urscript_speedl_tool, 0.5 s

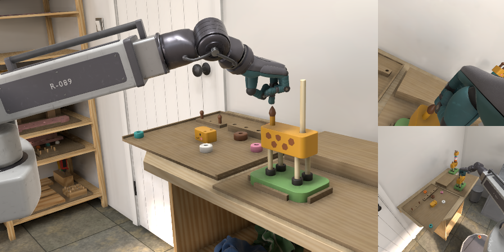R 175 238 998, 21 95 22, 89 -28 36, 0, tips 22 45 80, 18 49 118, 6 37 87, -9 32 78, -19 32 71. Base. Camera 447, -2 27 96, 100 6 0

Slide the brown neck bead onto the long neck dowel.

speedl(in_tool([0.001, 0.004, -0.022, 0.00, 0.00, 0.00]), a=5)
rq_move(255)
set_thumb([-0.003, -0.004, 0.016])
set_index([-0.003, 0.019, 0.006])
set_middle([0.000, 0.000, 0.000])
set_ring([0.000, 0.000, 0.000])
set_little([0.000, 0.000, 0.000])
set_base([0.000, 0.000, 0.000])
